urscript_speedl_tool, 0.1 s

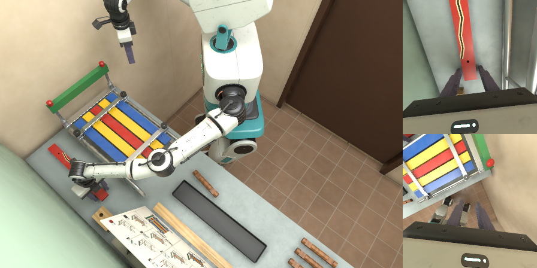R -279 922 859, 0 100 0, -27 0 96, 37. L -418 1240 373, 0 100 0, 64 0 77, 54. Base. Camera 1255, 1 88 47, 100 -2 0

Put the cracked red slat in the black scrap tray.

speedl(in_tool([0.000, 0.000, 0.000, 0.00, 0.00, 0.00]), a=5) # right
rq_move(181) # right
speedl(in_tool([0.000, 0.000, 0.000, 0.00, 0.00, 0.00]), a=5) # left
rq_move(205) # left
set_base([0.000, 0.000, 0.00])
